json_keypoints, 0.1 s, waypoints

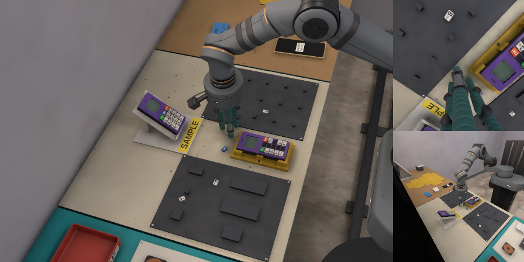R 542 -105 801, -4 -8 -100, -100 8 4, 29. Camera 265 735 1830, 27 -59 -76, -94 -34 -7
{"arm": {"points": [547.2, -96.0, 920.6, 566.5, -107.3, 800.2, 517.6, -103.2, 801.9]}}

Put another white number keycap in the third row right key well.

{"arm": {"points": [547.5, -95.4, 916.4, 567.1, -106.4, 796.0, 518.1, -102.7, 797.8]}}
